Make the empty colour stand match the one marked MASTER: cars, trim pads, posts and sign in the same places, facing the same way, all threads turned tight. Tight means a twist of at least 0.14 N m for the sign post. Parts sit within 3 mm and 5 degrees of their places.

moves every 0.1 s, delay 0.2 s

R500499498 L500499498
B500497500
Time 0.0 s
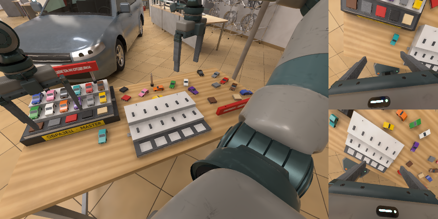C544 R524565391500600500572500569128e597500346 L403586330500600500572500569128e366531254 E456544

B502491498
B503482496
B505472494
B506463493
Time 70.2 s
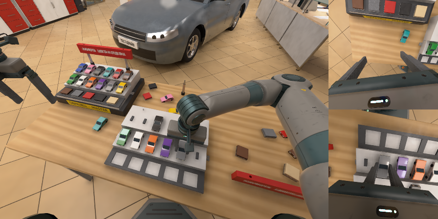C548 R518634311500600500404500527037e600568332 L369591345500600500600500499128e336545269 E500548

R500506499
R501504499
hold
hold
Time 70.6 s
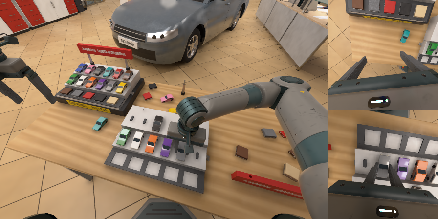C548 R518636311500600500404500527037e600570331 L369591345500600500600500499128e336545269 E500548

R501499499500500500515
hold
hold
hold
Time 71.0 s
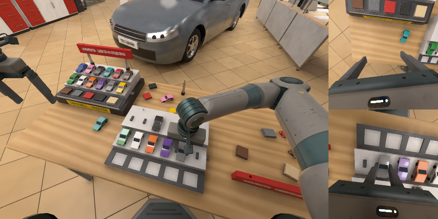C548 R518637311500600500404500527042e600571331 L369591345500600500600500499128e336545269 E500548

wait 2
R501491499
R501481499
R502466500500501500500
R504457501500503500500
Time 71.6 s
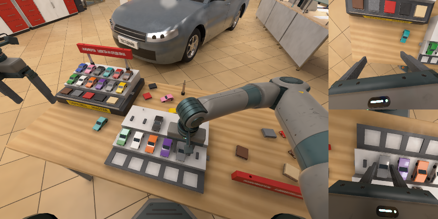C548 R518637311500600500404500527052e600570331 L369591345500600500600500499128e336545269 E500548

R512458505500508500500
R523467509500515500532
R538481514500525500500
R550492519500535500500
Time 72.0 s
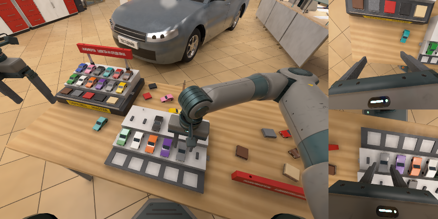C548 R519625312500600500404500530052e601562332 L369591345500600500600500499128e336545269 E500548

R560500521500542500500
R566503521500546500500
R569504517500548500500
R571504511500549500500e563496442
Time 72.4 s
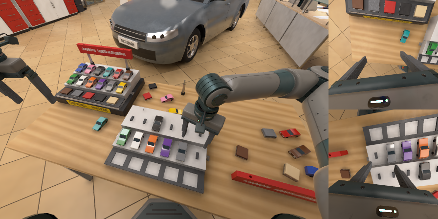C548 R532621317500600500419500559084e616558324 L369591345500600500600500499128e336545269 E500548

R572507504500549499500
R572511498500549499500
R572519491500549499500
R571526486500549499500
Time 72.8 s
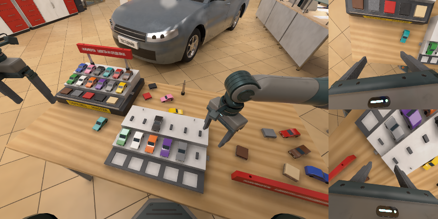C548 R554622321499600500460500592084e637558306 L368591345500600500600500499128e336545269 E500548

R567529481500546499500
R561528480500542500500
R549523482500533500500
R537517486501525499500
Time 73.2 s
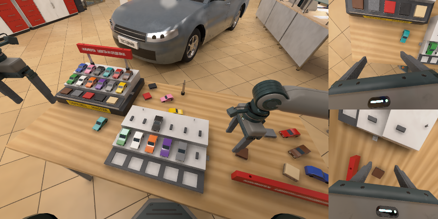C548 R576630318500600500513500599084e653559283 L368591345500600500600500499128e335545269 E500548

R522510491500515499500
hold
hold
hold
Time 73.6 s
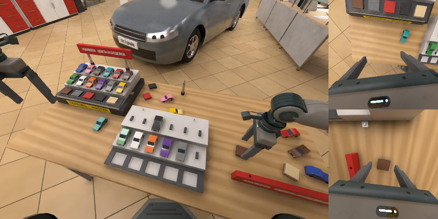C548 R589636313500600500543500590084e659559267 L368591345500600500600500499128e335545270 E500548

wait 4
R499499499
hold
hold
hold
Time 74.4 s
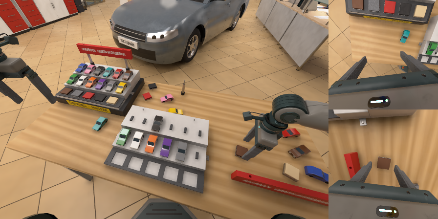C548 R590636313500600500545500589084e659559266 L368591345500600500600500499128e335545269 E500548

R501509500
R501518501
R502526501
R501527500
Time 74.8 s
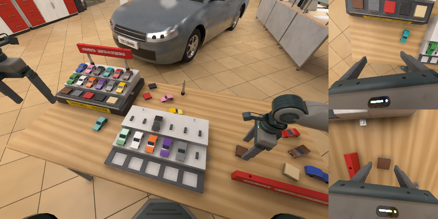C548 R590638313500600500545500589084e659559266 L368591345500600500600500499128e336545270 E500548

R501520499
hold
R500504499501500500500
hold
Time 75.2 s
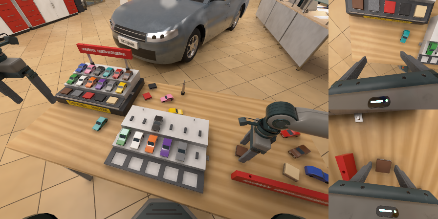C548 R590645313500600499545501589084e659562267 L368591345500600500600500499128e335545269 E500548

hold
hold
R501499499500500500460
R501499500500500500460
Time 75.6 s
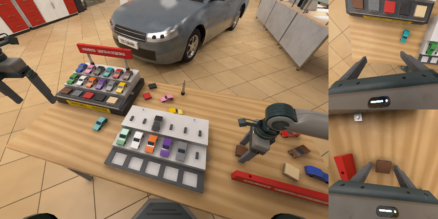C548 R590646313500600500545500589084e659563267 L368591345500600500600500499128e335545269 E500548

R501499500500500500460
R500499500500500500490
R500499499500500500490
R500499499500500500490
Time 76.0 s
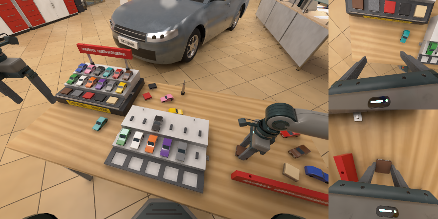C548 R590646314500600500545500589055e659563267 L368591345500600500600500499128e335545269 E500548

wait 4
R498490500
R493480502500502500500
R480466507500505500500e494492522
R465457512500510500500e485492541
R448451517500514500500e475491561
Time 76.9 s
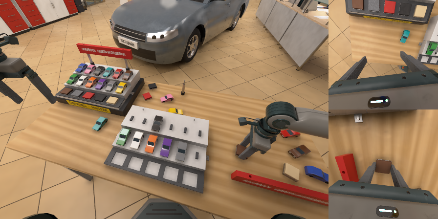C548 R589644314500600500546500589055e659562267 L368591345500600500600500499128e335545269 E500548

R435451518500517500500
R425456514500520500500
R419464509500522500500
R414476501500524500500
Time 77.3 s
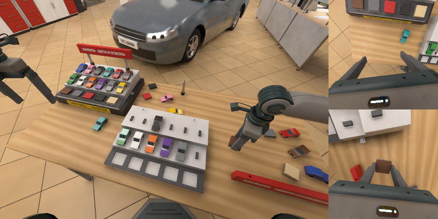C548 R576630319500600500557500582055e652560283 L368591345500600500600500499128e335545270 E500548

R411486494500525500500
R409492487500525501500e415502575
R409495483500525501500e408502568
R410496480500525501500e403502559
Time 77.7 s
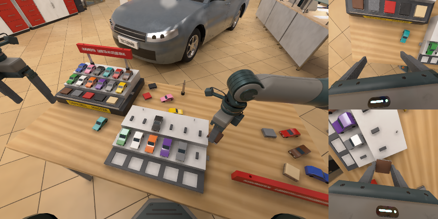C548 R549621321501600500576499566055e633559310 L368591345500600500600500499128e336545269 E500548

R410497479500525501500e399503550
R410497478500526501500e398502541 Le501500502
R410497479500526501500
R410497480500526501500
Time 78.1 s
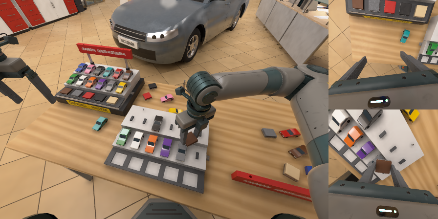C548 R521620316501600500590499543055e603559331 L369591345500600500600500499128e336545269 E500548

R409497482500526501500
R409497484500525502500
R409497486501525502500
R410497488501525502500
